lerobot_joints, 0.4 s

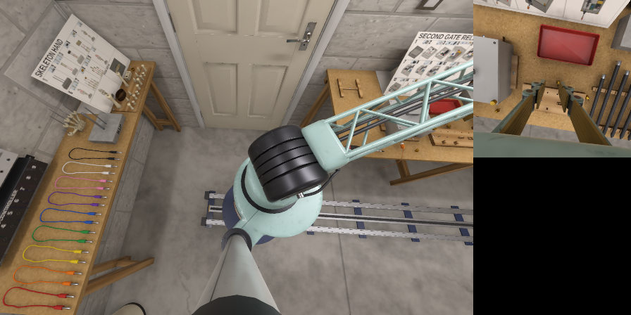R joints 115 75 37 0 70 112, -430 -983 915, 1 2 -100, -73 -68 -2, 38. Torso joints 224. Base. Head -45 69. Camera 20 170 1627, 26 -26 -93, -71 -71 0
{"j1.pos": 115.0, "j2.pos": 74.6, "j3.pos": 36.7, "j4.pos": -0.1, "j5.pos": 70.1, "j6.pos": 112.1, "grip.pos": 22, "t1.pos": 224.2, "forward.pos": 0.0, "left.pos": 0.0, "turn_left.pos": 0.0, "pan.pos": -45.1, "tilt.pos": 68.7}

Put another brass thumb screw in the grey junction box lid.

{"j1.pos": 115.0, "j2.pos": 80.8, "j3.pos": 27.8, "j4.pos": 0.0, "j5.pos": 71.5, "j6.pos": 113.4, "grip.pos": 22, "t1.pos": 224.3, "forward.pos": 0.0, "left.pos": 0.0, "turn_left.pos": 0.0, "pan.pos": -45.1, "tilt.pos": 68.7}
